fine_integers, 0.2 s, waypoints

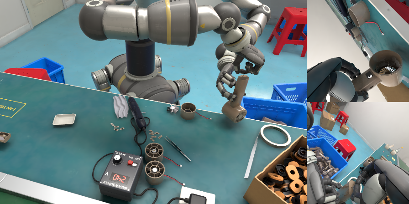R 690 12 944, -2 5 -100, 50 86 3, 0, tips 15 33 91, 16 45 92, 6 37 57, -8 35 51, -18 34 45. L 691 10 867, 98 0 -18, 0 100 0, 26, tips 13 -19 105, 20 -58 105, 5 -58 105, -8 -36 47, -18 -35 43. Camera 1040 -506 1316, -65 38 -65, 50 87 2
69002,1160,94384,-8061,-29989,-612,0,1485,3279,9066,1568,4481,9179,581,3658,5675,-835,3461,5064,-1823,3404,4533,69083,1030,86722,28,17472,47,2635,1255,-1932,10460,1989,-5833,10547,491,-5822,10518,-847,-3596,4718,-1835,-3483,4264

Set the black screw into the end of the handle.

68829,1096,93992,-7958,-29636,-1556,0,1493,3500,8957,1637,4110,8996,576,3665,5614,-838,3465,5077,-1799,3404,4532,69092,1041,86705,28,17474,47,1171,1549,-4623,9488,1806,-4246,10060,449,-4455,10016,-866,-3531,4707,-1805,-3485,4254
